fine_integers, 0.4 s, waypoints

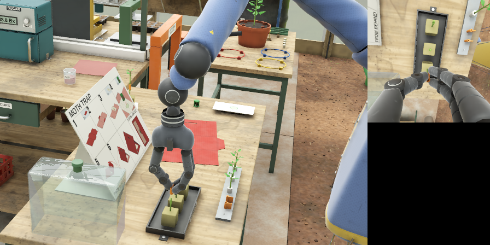R 560 264 129, -6 0 -100, -94 -32 6, 0, tips 0 -11 176, 15 8 178, -15 10 179. Base. Camera 2 1352 879, 40 -81 -42, -88 -47 7
55953,26393,12858,25234,-18073,-796,0,0,-1142,17630,1517,760,17803,-1517,1029,17854,0,0,0

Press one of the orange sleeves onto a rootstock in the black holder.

55999,26386,12204,25433,-17630,-677,0,0,-537,17404,1517,570,17741,-1517,220,17448,-18,0,0
